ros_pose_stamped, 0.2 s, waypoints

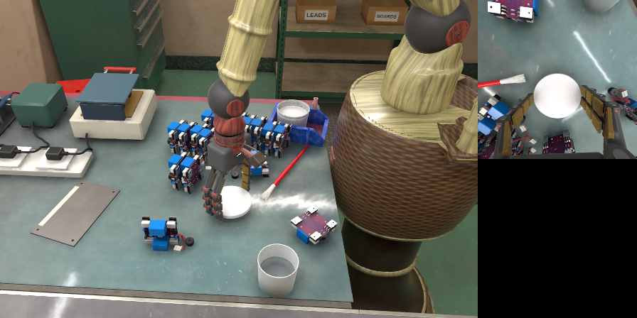R 468 198 38, 0 0 -100, 60 80 0, 101. Camera 407 876 722, 5 -77 -64, -100 -6 0
pose: {position: {x: 0.4679, y: 0.1985, z: 0.0380}, orientation: {x: -0.314, y: -0.950, z: 0.000, w: 0.001}}
gripper: {position: 0.1007}

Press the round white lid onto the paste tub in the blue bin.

pose: {position: {x: 0.4683, y: 0.1992, z: 0.0626}, orientation: {x: -0.314, y: -0.949, z: 0.000, w: 0.001}}
gripper: {position: 0.0909}
